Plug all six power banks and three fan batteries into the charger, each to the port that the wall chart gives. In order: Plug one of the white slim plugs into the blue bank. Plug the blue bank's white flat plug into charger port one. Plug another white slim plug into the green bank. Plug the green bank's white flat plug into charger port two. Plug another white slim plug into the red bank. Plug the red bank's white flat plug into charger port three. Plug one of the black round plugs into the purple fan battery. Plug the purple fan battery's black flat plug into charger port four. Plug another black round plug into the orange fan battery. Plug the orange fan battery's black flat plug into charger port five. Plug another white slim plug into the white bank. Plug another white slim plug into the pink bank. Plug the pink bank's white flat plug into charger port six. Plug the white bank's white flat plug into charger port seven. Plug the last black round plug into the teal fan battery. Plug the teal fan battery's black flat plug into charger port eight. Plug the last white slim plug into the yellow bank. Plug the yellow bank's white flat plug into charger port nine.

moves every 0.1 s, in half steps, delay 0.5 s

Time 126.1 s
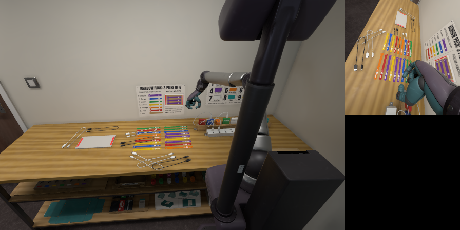C532 R541639494522596482407526527010t517529607i517565608m506543574r490540566l478539559e595564422

hold
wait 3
B500502500
B499506500
B499512500
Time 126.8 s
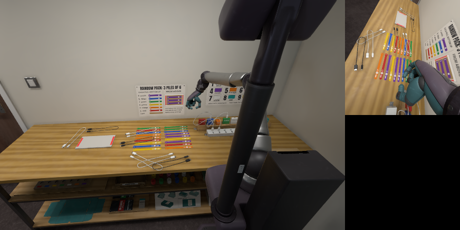C532 R541639494522596482407526527010t517529607i517565608m506543574r490540566l478539559e595564422

B499518499
B498524499
B497528499
B497533500
B497538499
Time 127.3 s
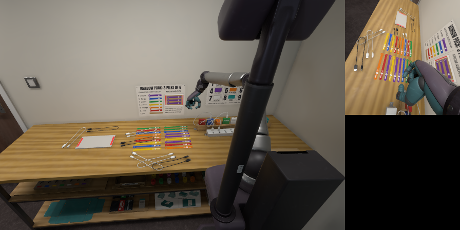C532 R540639494522596482407526527010t517529607i517565608m506543574r490540566l478539559e594564422

B497543499
B497547499
B496551499
B495555499
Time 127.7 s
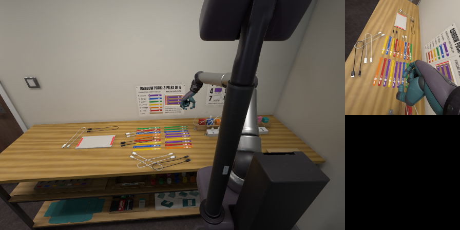C532 R529639493522596482407526527010t517529607i517565608m506543574r490540566l478539559e585564421

B495559499
B495562499
B495565498
B495567498
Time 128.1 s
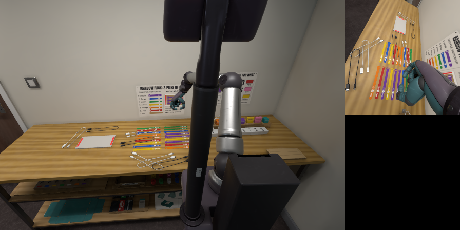C532 R511639491521596482407526527010t517529607i517565608m506543574r490540566l478539559e567564419

B494570498
B494571499
B494573499
B494574498
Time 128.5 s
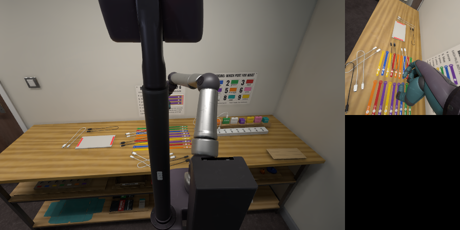C532 R485639489521596482407526528010t517529607i517565608m506543574r490540566l478539559e542564416

B494574498
B494574498
B494574498
B494574498
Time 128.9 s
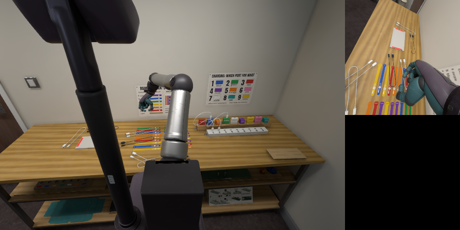C532 R455639486521596482408526528010t517529607i517565608m506543574r490540566l478539559e513564413

B494573499
B495571499
B495569498
B495567498
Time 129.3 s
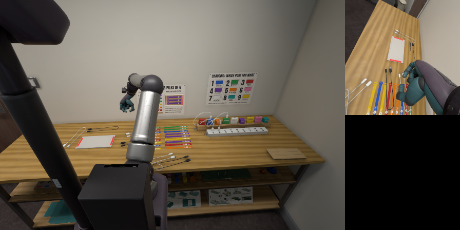C532 R424639483521596482408526529010t517529607i517565608m506543574r490540566l478539559e481564410

B494564499
B495561499
B495558499
B496554499
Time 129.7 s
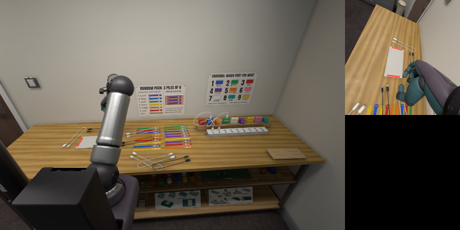C532 R393639481521596482408526529010t517529607i517565608m506543574r490540566l478539559e450564408

B496550499
B496546498
B496542499
B497537499
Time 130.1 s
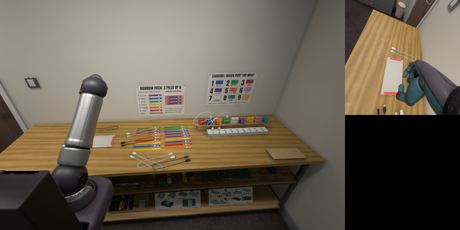C532 R366639479521596482408526530010t517529607i517565608m506543574r490540566l478539559e422564405

B498532499
B498527499
B498522500
B498517500
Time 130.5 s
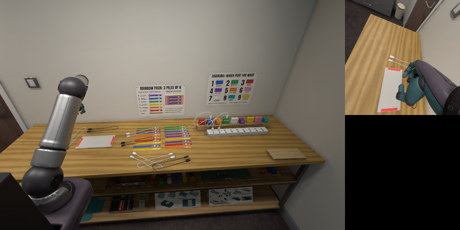C532 R346639477521596482408526530010t517529607i517565608m506543574r490540566l478539559e400564404

B499511500
B500505500
hold
hold
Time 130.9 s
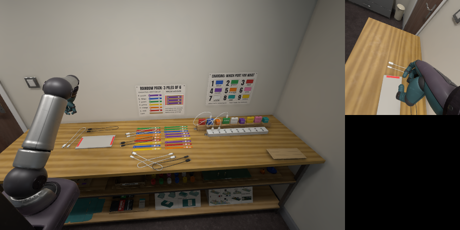C532 R333639477521596482408526530010t517529607i517565608m506543574r490540566l478539559e386564402

hold
hold
R494520501498498504500i500499499
R489546507497496508500t501505498i501495498m500500499r500500499l501500499
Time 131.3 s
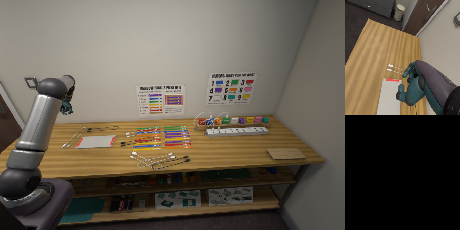C532 R329639476521596482408526530010t517529607i517565608m506543574r490540566l478539559e381564402

R477580512493492515500t500501499i500499499m500500501r500500501l501500500
R470602519492490519500t501506498i501494498m500500499r500500499l500500499
R462618519490488521500t500499501i500501501m500501501r500500501l500500501
R460626520490486521500t501503499i501495499m500501499r500500499l500500499
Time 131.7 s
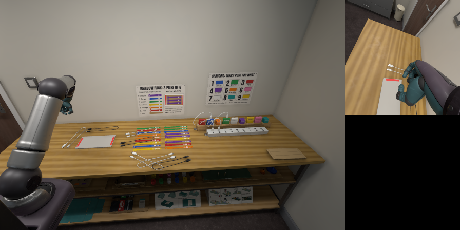C532 R329639476521596482408526530010t517529607i517565608m506543574r490540566l478539559e381564402

R460628520488486521500t500498501i500502501m500500501r500500501l500500501
R460630522488486521500m500500501
R460630522488486521500
R460626520488484521500
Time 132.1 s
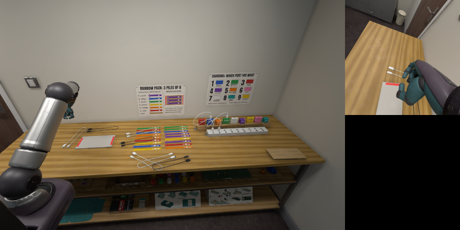C532 R325652478515597479405520525004t518533605i518561606m506543573r490540566l479539559e381571408

R465612517490486519500
R471590515491488515500
R483558508
R492530503
